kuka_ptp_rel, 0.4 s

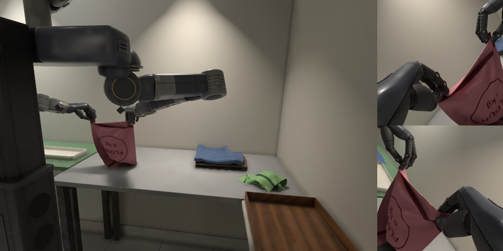R joints 58 91 -112 123 -4 -23 91, 464 -52 1043, 40 37 -84, 62 57 54, 0, tips 14 50 120, 18 57 125, 4 54 124, -13 52 121, -28 54 109. L joints 81 85 -110 125 7 -13 71, 465 152 1051, 48 -32 -82, -68 45 -58, 0, tips 13 -54 118, 26 -50 123, 4 -59 126, -13 -51 122, -27 -53 109. Torso joints 617. Base. Camera -523 -504 1259, 97 14 -21, 15 -99 2

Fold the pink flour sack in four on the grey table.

R: PTP_REL {A1 3.88, A2 4.09, A3 6.90, A4 5.40, A5 1.17, A6 -2.95, A7 3.86}
L: PTP_REL {A1 0.97, A2 5.95, A3 8.30, A4 4.52, A5 3.49, A6 -2.88, A7 5.48}
SET_torso({t1 0.9})
